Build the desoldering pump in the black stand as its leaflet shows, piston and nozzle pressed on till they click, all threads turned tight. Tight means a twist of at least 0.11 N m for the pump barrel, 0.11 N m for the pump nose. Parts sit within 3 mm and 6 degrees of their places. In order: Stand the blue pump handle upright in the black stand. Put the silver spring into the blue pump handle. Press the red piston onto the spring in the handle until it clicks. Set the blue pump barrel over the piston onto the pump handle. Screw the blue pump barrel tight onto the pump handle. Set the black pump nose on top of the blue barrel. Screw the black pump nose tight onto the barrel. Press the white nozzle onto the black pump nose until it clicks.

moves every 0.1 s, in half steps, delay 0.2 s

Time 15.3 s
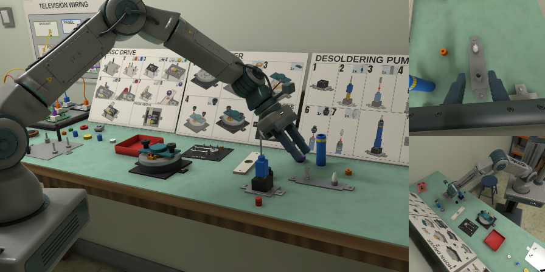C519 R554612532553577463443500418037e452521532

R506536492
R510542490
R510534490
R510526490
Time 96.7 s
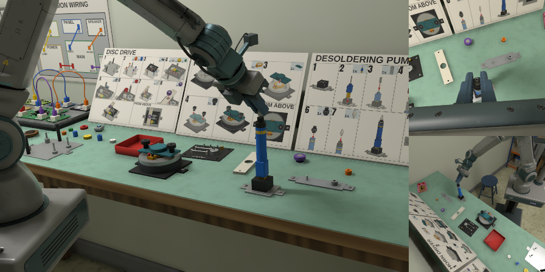C519 R528579524547574547571500430011e427488500

R500522500
R499524501
hold
hold
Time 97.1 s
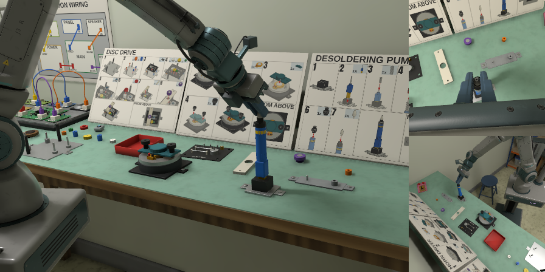C519 R528580524548574548571500430011e428488500

R501512501
R501504501497500503520
R501502501
hold
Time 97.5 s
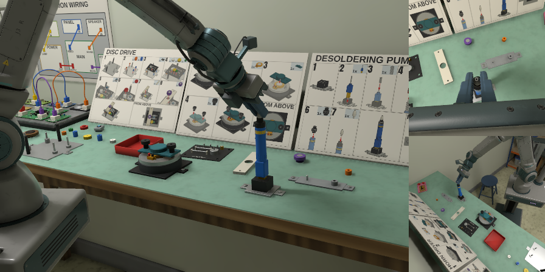C519 R528580524547574547571500430011e428488500

hold
R499496499499500501511
R493480493
R484460487500500500513
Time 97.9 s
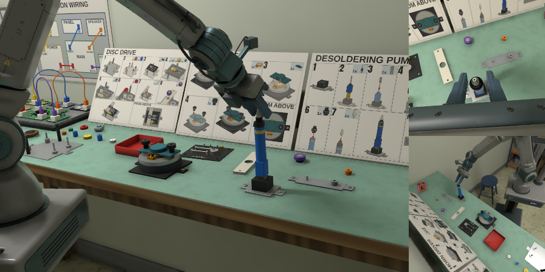C519 R528581524547575547571500430041e428488500

R469448480
R456446479500500500510
R443452480
R438462483500500500505
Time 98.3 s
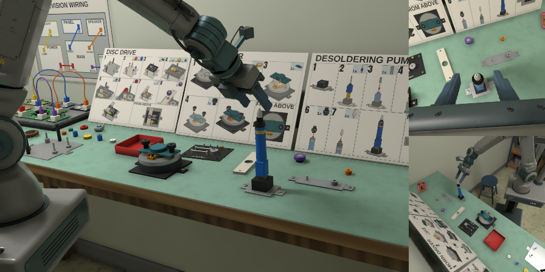C519 R523572521547575547571500429065e418483496

R448472487
R463480492
R482492496
hold
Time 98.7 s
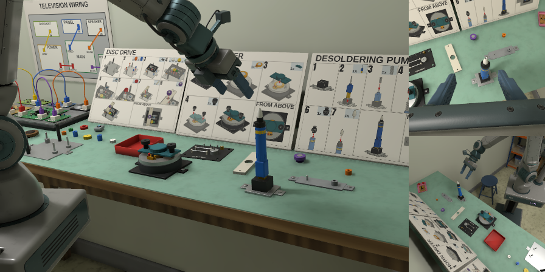C519 R511564517547575546571500429070e406479490

hold
R500500500
hold
hold
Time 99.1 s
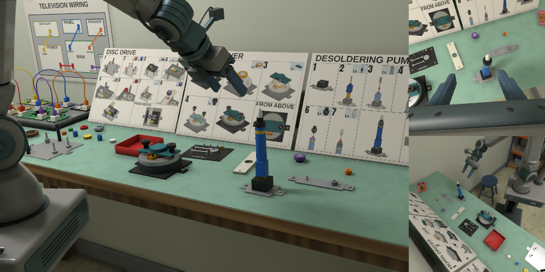C519 R510564517547575546571500429070e405479490

hold
hold
hold
hold
